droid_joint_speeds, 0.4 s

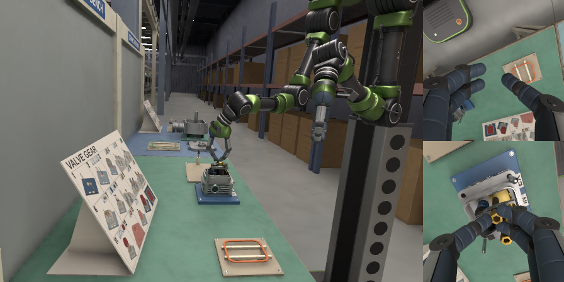R joints -31 17 73 -32 -64 -125, 572 10 153, 0 0 -100, -96 29 0, 4, tips 0 -10 145, 12 12 146, -12 10 147. L joints 22 -13 136 -23 -90 -149, 360 382 319, 0 0 -100, 50 87 0, 20, tips 0 19 145, 12 -18 146, -12 -18 147. Torso joints 838. Base. Camera 756 1094 437, -14 -97 -19, -99 13 6

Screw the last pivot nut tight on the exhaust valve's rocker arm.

[-0.07, 0.42, -0.63, -0.29, -1.09, 1.80, 1.00, 0.000, -0.006, 0.004, 0.000, 0.003, 0.003, 0.000, 0.002, 0.003, 0.00, 0.00, 0.00, 0.00, 0.00, 0.00, 0.84, 0.000, 0.000, 0.000, 0.000, 0.000, 0.000, 0.000, 0.000, 0.000, 0.000, 0.000, 0.000, 0.000]
